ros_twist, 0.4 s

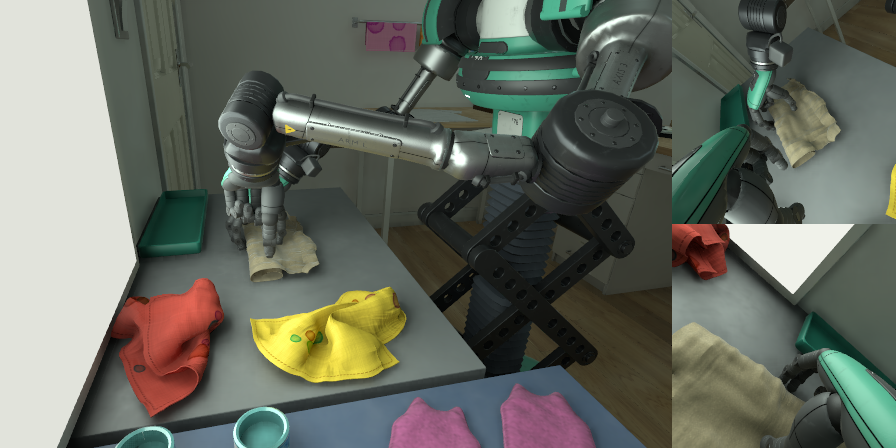R 532 -30 740, 1 -1 -100, 100 3 1, 58, tips 15 10 124, 24 84 125, 6 83 125, -10 40 66, -22 39 60. L 529 175 836, -1 0 -100, -1 100 0, 25, tips 15 -19 124, 15 -74 125, 6 -43 74, -10 -40 66, -21 -39 59. Base. Camera 562 718 1089, -22 -89 -39, -97 23 2

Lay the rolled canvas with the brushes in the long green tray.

right_twist: {linear: {x: 0.000, y: 0.000, z: 0.000}, angular: {x: 0.00, y: 0.00, z: 0.00}}
right_gripper: {position: 0.037}
right_thumb: {thumb_x: -0.001, thumb_y: 0.030, thumb_z: 0.000}
right_index: {index_x: 0.000, index_y: -0.030, index_z: -0.002}
right_middle: {middle_x: 0.000, middle_y: -0.031, middle_z: 0.000}
right_ring: {ring_x: 0.000, ring_y: 0.000, ring_z: 0.000}
right_little: {little_x: 0.000, little_y: 0.000, little_z: 0.000}
left_twist: {linear: {x: 0.000, y: 0.000, z: 0.000}, angular: {x: 0.00, y: 0.00, z: 0.00}}
left_gripper: {position: 0.025}
left_thumb: {thumb_x: 0.000, thumb_y: 0.000, thumb_z: 0.000}
left_index: {index_x: 0.000, index_y: 0.000, index_z: 0.000}
left_middle: {middle_x: 0.000, middle_y: 0.000, middle_z: 0.000}
left_ring: {ring_x: 0.000, ring_y: 0.000, ring_z: 0.000}
left_little: {little_x: 0.000, little_y: 0.000, little_z: 0.000}
cmd_vel: {linear: {x: 0.000, y: 0.000}, angular: {z: 0.000}}
